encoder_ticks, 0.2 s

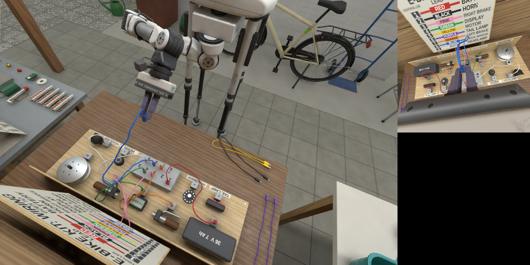R joints 67 109 -62 119 -99 80 -121, 757 -12 1201, 72 -2 -70, -1 -100 2, 11. Torso joints 640. Base. Camera 1041 255 1658, -54 -16 -83, -41 91 9
2806,3293,1344,3398,922,2963,675,11,640,0,0,2048

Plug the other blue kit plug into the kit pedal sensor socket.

2709,3280,1272,3421,865,3011,804,0,639,0,0,2048
